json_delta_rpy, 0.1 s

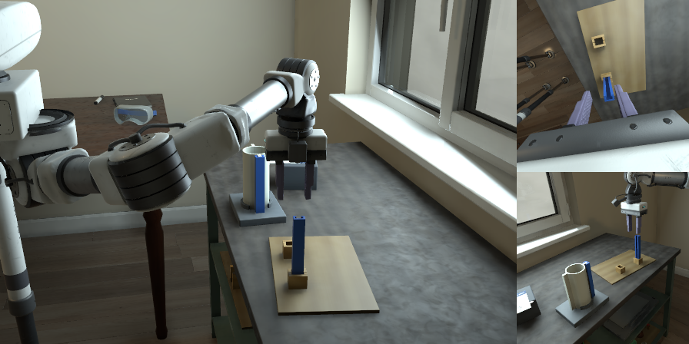R 702 -49 197, 0 1 -100, 99 -14 0, 42. Base. Camera 447 -991 609, 18 92 -36, 98 -19 0

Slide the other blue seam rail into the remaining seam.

{"arm": {"position": {"x": -0.1, "y": -8.2, "z": -0.7}}}
